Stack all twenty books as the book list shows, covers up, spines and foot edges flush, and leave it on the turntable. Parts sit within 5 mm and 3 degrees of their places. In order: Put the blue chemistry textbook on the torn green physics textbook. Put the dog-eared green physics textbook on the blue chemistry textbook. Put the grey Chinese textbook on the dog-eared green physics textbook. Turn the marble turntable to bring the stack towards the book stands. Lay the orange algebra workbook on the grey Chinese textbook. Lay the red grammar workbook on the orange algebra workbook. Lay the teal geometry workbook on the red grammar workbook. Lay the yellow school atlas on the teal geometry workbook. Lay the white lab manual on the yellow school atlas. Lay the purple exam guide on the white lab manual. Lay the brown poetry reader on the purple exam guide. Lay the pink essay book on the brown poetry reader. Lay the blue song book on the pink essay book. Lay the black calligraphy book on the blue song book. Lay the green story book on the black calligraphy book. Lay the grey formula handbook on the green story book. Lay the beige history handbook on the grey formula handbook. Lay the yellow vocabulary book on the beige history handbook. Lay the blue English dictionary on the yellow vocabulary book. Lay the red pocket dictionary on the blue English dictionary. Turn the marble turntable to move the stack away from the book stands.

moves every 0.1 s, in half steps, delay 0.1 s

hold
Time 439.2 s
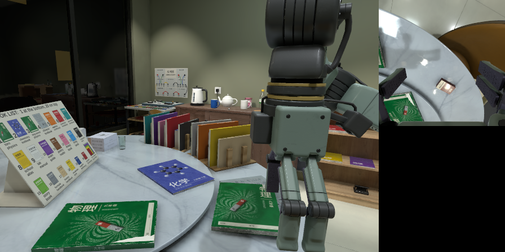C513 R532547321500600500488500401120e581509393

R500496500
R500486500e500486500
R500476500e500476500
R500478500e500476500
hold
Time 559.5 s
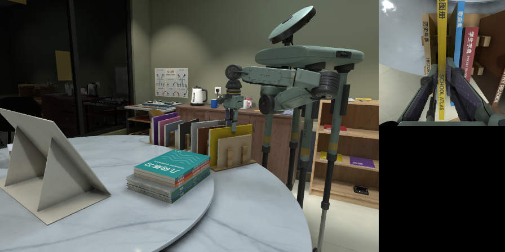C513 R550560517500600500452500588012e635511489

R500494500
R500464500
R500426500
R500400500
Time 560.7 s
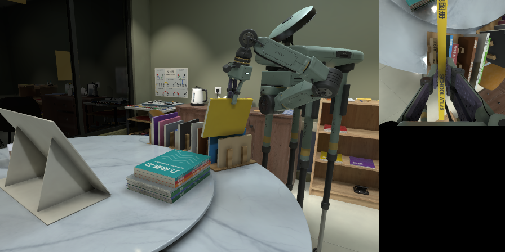C513 R546525501481596519448473581012e638509490

R481488431528488526500
R481506435528488526500
R480518438525490525500
R481522440525490525500
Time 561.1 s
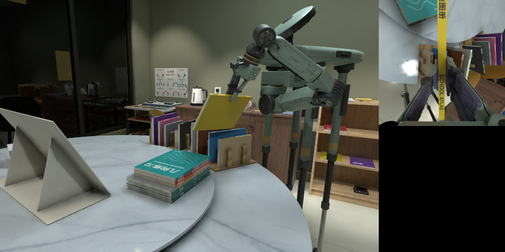C513 R543522487462586535449449570012e638520487

R479522441528490526500
R479522443528488526500
R477528444528488526500
R474534448526490527500
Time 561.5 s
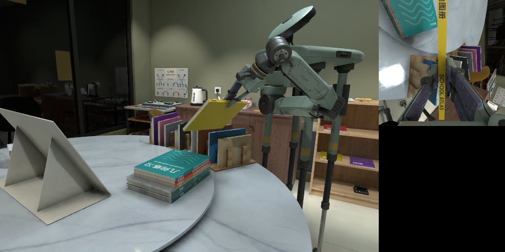C513 R538527475445570546456429555012e638533485

R472540449529490528500
R471546454528490526500
R470556457528488526500
R467570461528488526500
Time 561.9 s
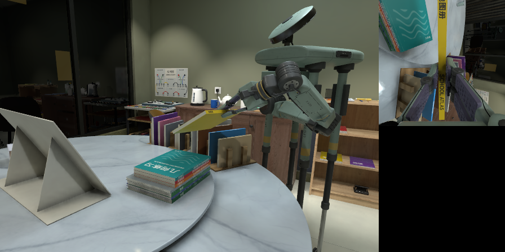C513 R533535464431549553467413537012e635548485

R466580462528490526500
R463586465528490526500
R463582470525490525500
R467568477521490523500
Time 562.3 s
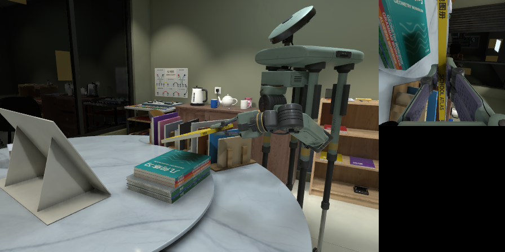C513 R526552456420524555482403517012e631567487

R473554483518492517500
R485528490512496509500
R495508496
hold
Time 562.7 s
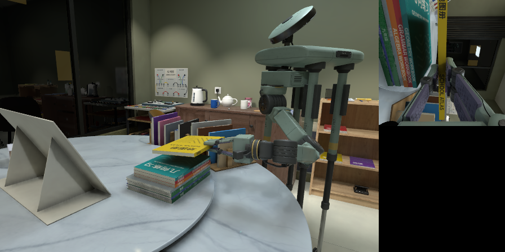C513 R520563452415508552493400503012e626578491

hold
hold
R501498502502500504500
R491506491503500505500
R476522472503500510500
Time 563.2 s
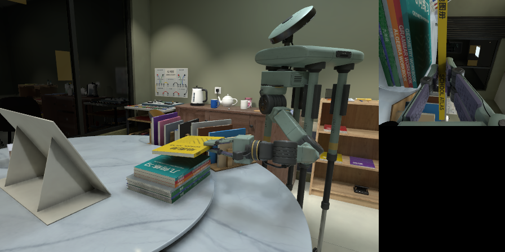C513 R520563452415508552493400504012e626577491

R463536456504500512500
R456546449506498511500
R463546456505498509500
R476542472
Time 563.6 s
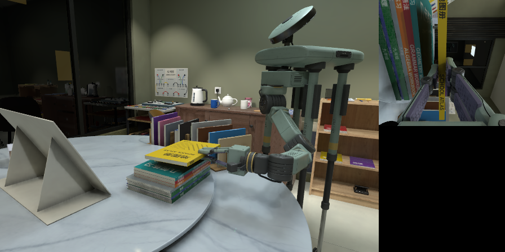C513 R514570445415501553499400501012e614575489

R489530488500498500511
R496514497
R498504501
hold
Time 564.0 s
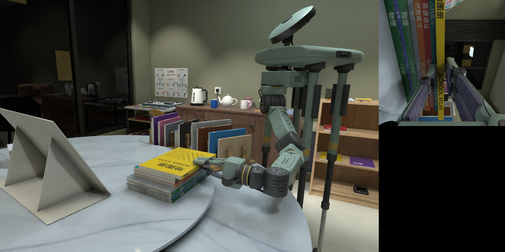C513 R511576441415500552500400500019e606573488

R513502491
R539502475
R547492473498500496500
R526478486493500488500
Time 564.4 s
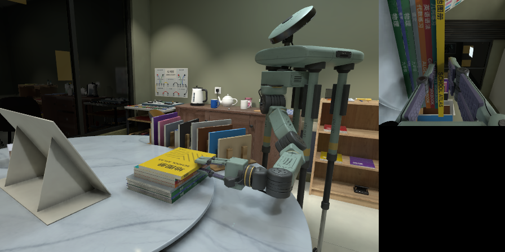C513 R514576439414500552500400500023e606572488

R501474502491500487500
R483486511
R476496515
R476500515
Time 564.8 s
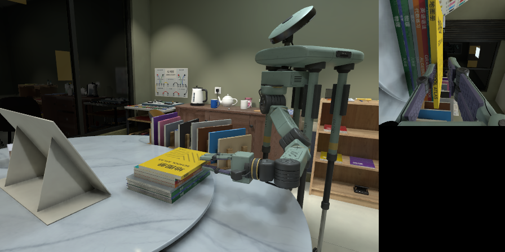C513 R516572438415508551494400505023e610569487

R478500514
R480500513
R484500509
R491500505
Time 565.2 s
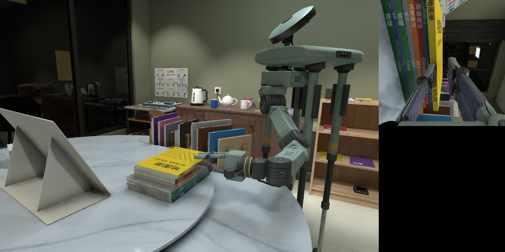C513 R511572441415507552494400505023e609571487

R508496498499500498500
R533488489
R552470499496500493500
R559450530491500484500
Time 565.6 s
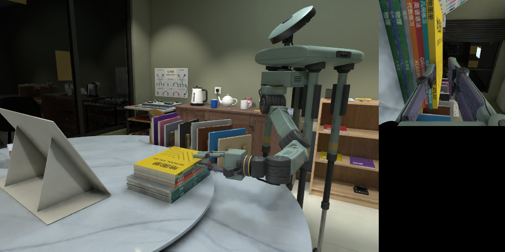C513 R513572441415508552493400505023e611570487

R555438556489502479500
R554440562487500480500
R539456547490500485500
R520478525
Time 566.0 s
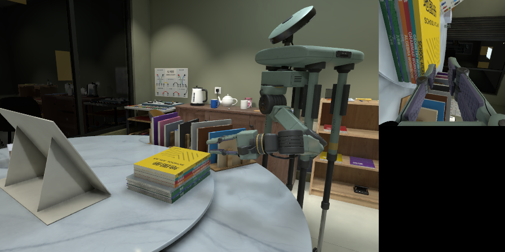C513 R524561449416523550481403512023e628570488

R506496506
R500502500502502499500
hold
hold
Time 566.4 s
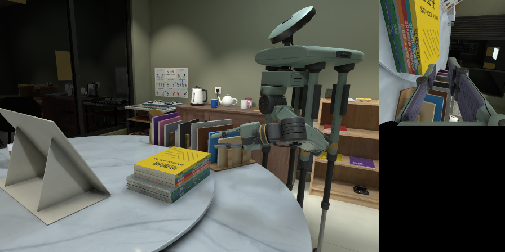C513 R527558452417527550477404514023e633569489

R502496533491506491505
R505490568481510481500
R507486589473512476500
R510488595472514474500
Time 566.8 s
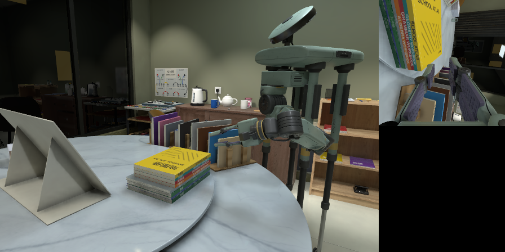C513 R527557459421535551472406521028e635567488

R509492597471514472500
R507492598471514472500
R507490601471514472500
R507492596472514474500
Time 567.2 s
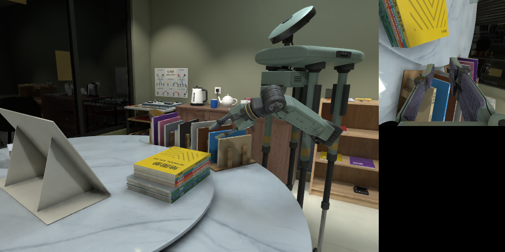C513 R529555479435559547458419542028e641557488

R506490599472514474500
R505490602474514473500
R505490602474514473500
R503492603474514473500
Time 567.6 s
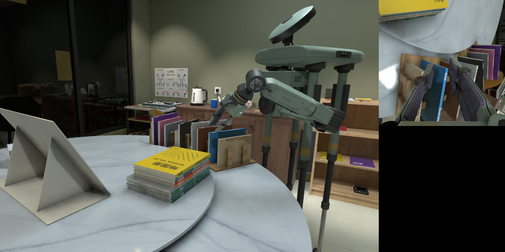C513 R530553499452578539449439560028e641543486

R503490603472514474500
R503490603472514474500
R504488605472514474500
R503488607473514471500
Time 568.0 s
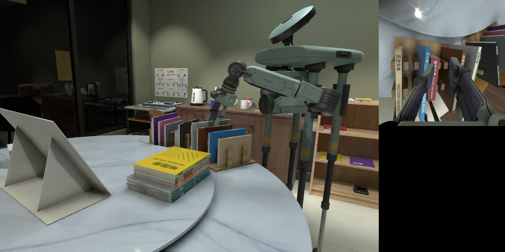C513 R531551520471592525446462575028e632524485

R504490605474514473500e398408521
R503490603474514473500e380436522
R504492587479512477500e390456523
R502494572483508482500e403472523
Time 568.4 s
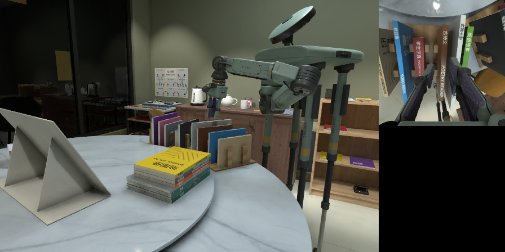C513 R532549545494600506450492586028e605504490

R500496538491504491500e444488514
hold
R500500500
hold
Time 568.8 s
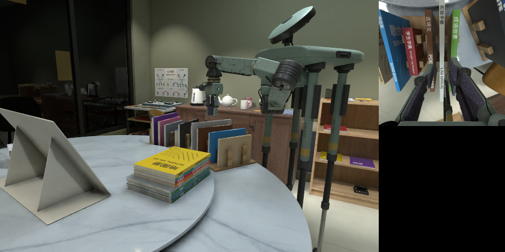C513 R532548552500600500452500588028e598502492

R500504500
R498520501
R497536499499500498500
R497544499
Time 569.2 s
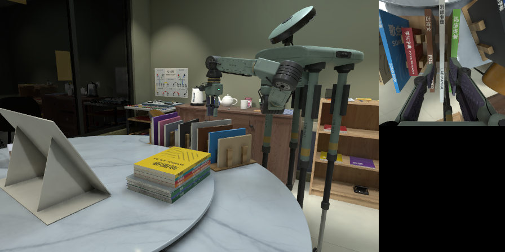C513 R532550552500600500452499588028e598503491

R500542500
R500536500
R500526500
R500516500
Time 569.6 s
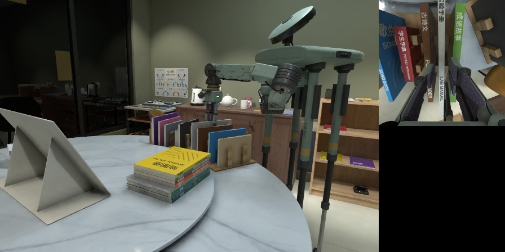C513 R531558552501600500452500588028e597505490

hold
hold
R500500500500500500472
hold
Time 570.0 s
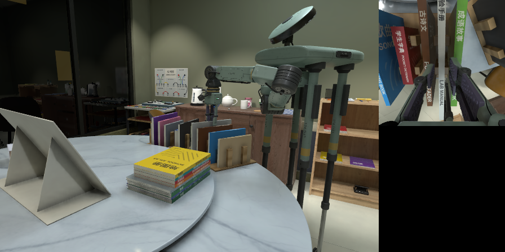C513 R531560552500600500452500588028e597506490

hold
hold
hold
hold
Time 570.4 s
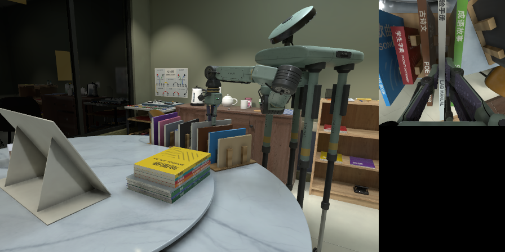C513 R531560552500600500452500588010e597506490

hold
hold
R500494500
R500462500
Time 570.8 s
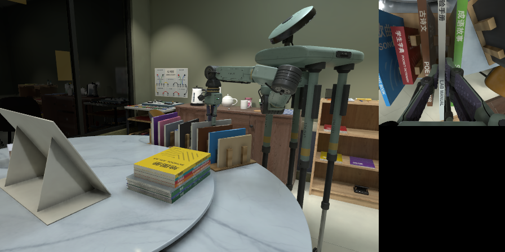C513 R531560552501600500452500588010e597506490

R500426500
R500396500
R498388496501500502500
R488392477507498508500e514484506
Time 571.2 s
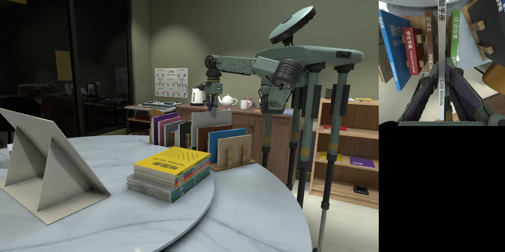C513 R531545552500600500452500588010e598501492

R476402456515494515500
R469408437521492518500
R466418432523490522500
R466448428524490523500
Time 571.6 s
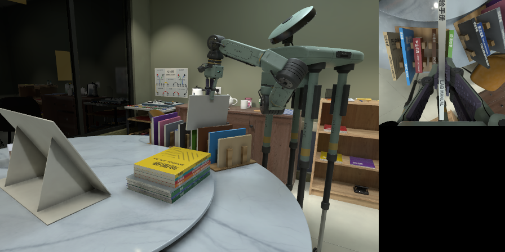C513 R526523541488598513449483584010e603501491

R464478420526488527500
R467502418528490526500
R469510417528490526500
R474518414528488526500
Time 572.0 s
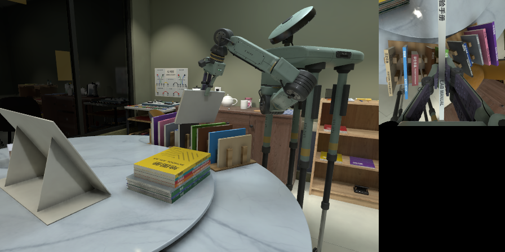C513 R520521526471592528449461576010e609511487

R478522412528488526500
R483526414528488526500
R487526412529488528500
R493528411529488528500
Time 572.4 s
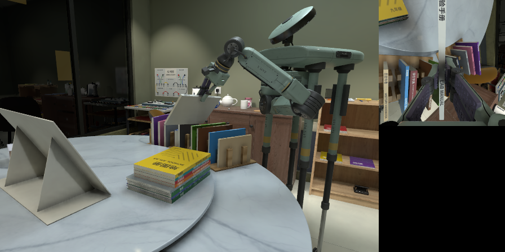C513 R515526506450575543453435560010e618534482

R497528411526490527500
R503538408528490526500
R504546411528490526500
R508556409528488526500
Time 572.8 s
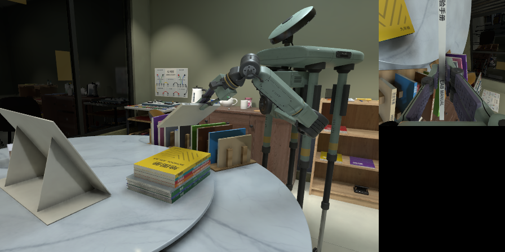C513 R515533489436558551462419544010e622548482

R510562413528488526500
R513566411528488526500
R513568411528488526500
R514566413528490526500
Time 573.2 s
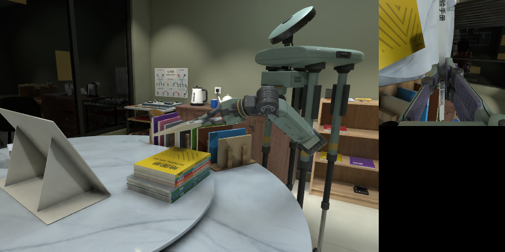C513 R517546471423534554476406525010e625567487

R513564418525490525500
R509554429523490522500
R507542446518492517500
R504522470510496510500
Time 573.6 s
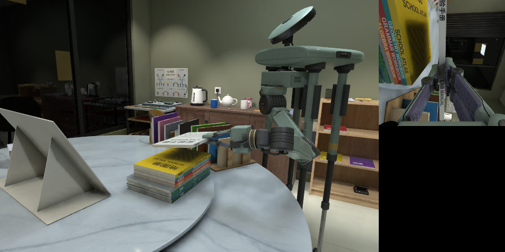C513 R520558455416512553490401507010e623579491

R501506490
hold
hold
R485514481503500505500
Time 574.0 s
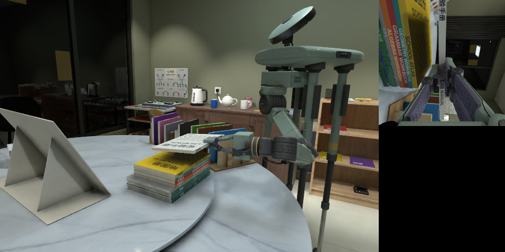C513 R520560453415509552493400504010e621581492

R470532462506498511500
R457546450508498511500
R457546450506498511500
R470540466
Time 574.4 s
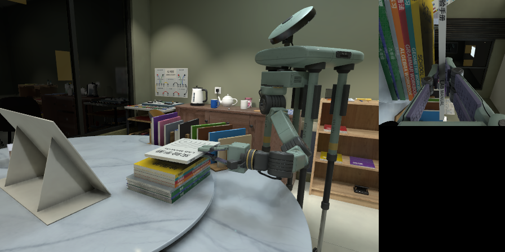C513 R514567445415502552498400500010e614579490

R484538483501498502511
R494522494
R499508498
hold
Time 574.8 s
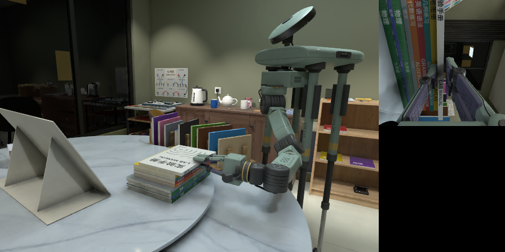C513 R511573441414500552500400500018e606576489

R505502497
R527502483
R547498470
R539486475496500493500
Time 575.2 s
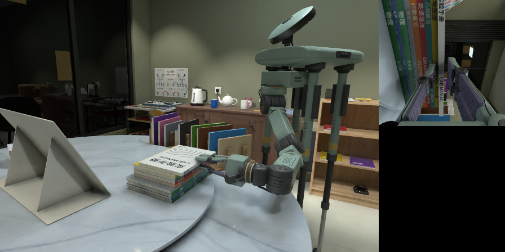C513 R514574439414500552500400500021e606575489

R512476493491500487500
R487482509492502489500
R480494513
R474500514
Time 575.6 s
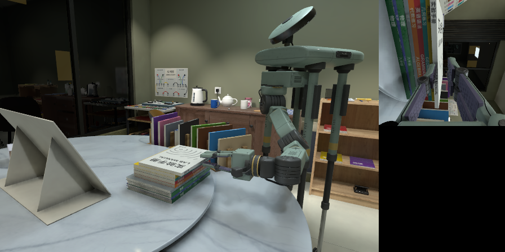C513 R516570438415508552494400504021e608571487

R475500516
R476498515
R482500512
R488500507
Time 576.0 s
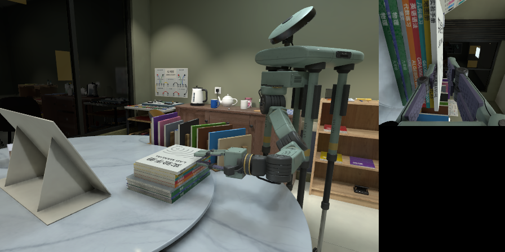C513 R511570441415508552494400504021e607572488

R498498501
R521492493499500498500
R544480490498500496500
R557458513494500489500
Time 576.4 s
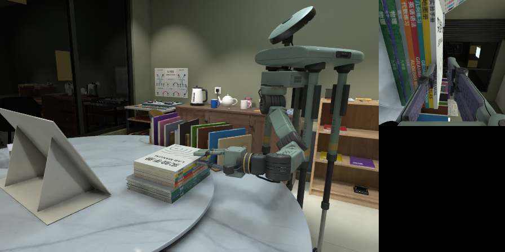C513 R513569441415509552493400505021e608572488

R559442546490500481500
R555438564486500478500
R550446559488500482500
R529468537493502488500
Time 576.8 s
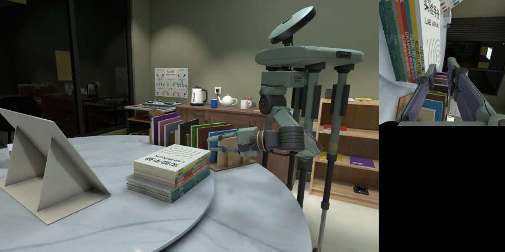C513 R526557451417524550479403513021e626573489

R512488514
hold
hold
R484496538494500489511
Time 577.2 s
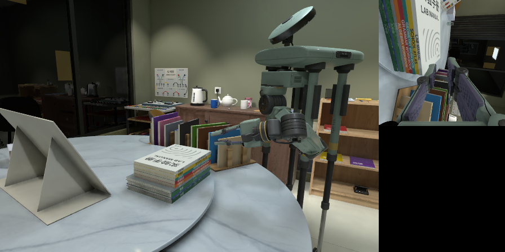C513 R527555452418527550477404514021e628572489

R468494576486500478500
R459492601481500469500e514482497
R460496603481500469500
R458498607481500469500
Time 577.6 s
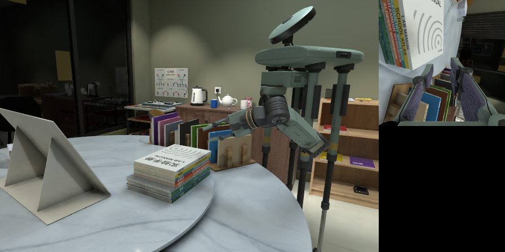C513 R521554468423544547462410523032e631570489

R457496610481500469500
R458494607482500471500
R458496607482500471500
R457496605483500473500
